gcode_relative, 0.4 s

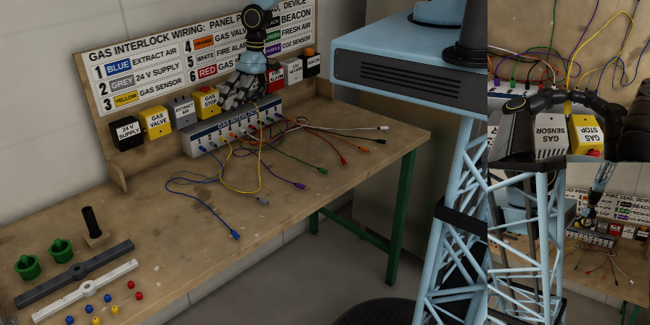R 704 -56 189, 3 17 -99, -10 98 17, 0, tips 0 -13 158, 30 125 156, 0 9 160, -30 124 157. Base. Camera -261 834 757, 65 -55 -53, -69 -72 -9

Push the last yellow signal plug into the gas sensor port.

G91 G1 X24.8 Y-21.6 Z-31.6 A0.1 B0.4 C-3.2 S0.0
